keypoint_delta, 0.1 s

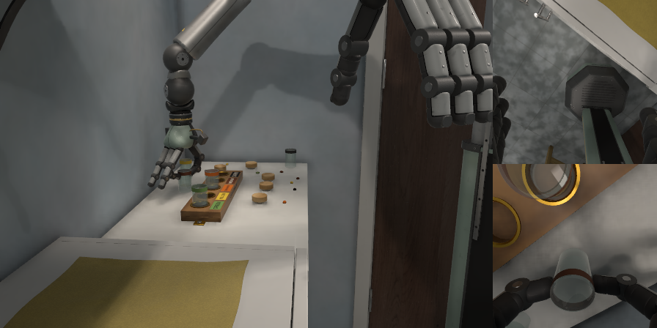R -172 321 1128, 0 100 0, -63 0 -78, 30, tips 0 -27 128, 23 97 134, 0 21 130, -23 92 138. L 128 39 391, 0 100 0, -41 0 91, 126, tips 0 76 145, 23 -74 147, 0 -74 147, -23 -74 147. Base. Camera 360, 0 25 97, 100 2 0

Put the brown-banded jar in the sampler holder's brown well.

R504481501492501487509501513t500509497i500493505m500488495r500498501 L500500500500500500500500500 B500500500
